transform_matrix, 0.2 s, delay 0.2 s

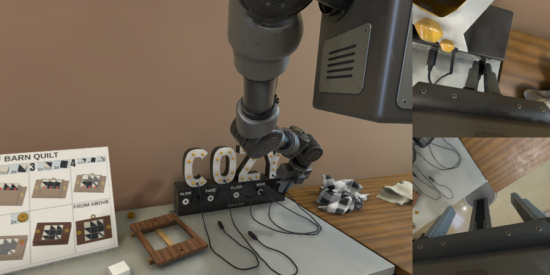R 366 -113 412, 0 0 -100, 0 -100 0, 110. L 649 61 62, 46 19 -86, 38 -92 0, 11. Camera -298 328 432, 98 3 -19, 4 -100 2
right matrix: 1.000 -0.001 0.003 0.366 -0.001 -1.000 0.001 -0.113 0.003 -0.001 -1.000 0.412; gripper: 0.110
left matrix: 0.800 0.381 0.463 0.649 0.327 -0.925 0.194 0.061 0.502 -0.004 -0.865 0.062; gripper: 0.011

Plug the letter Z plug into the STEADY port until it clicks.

right matrix: 1.000 -0.001 0.000 0.371 -0.001 -1.000 0.000 -0.112 0.000 0.000 -1.000 0.411
left matrix: 0.792 0.386 0.473 0.653 0.331 -0.923 0.198 0.064 0.513 0.000 -0.858 0.062; gripper: 0.000
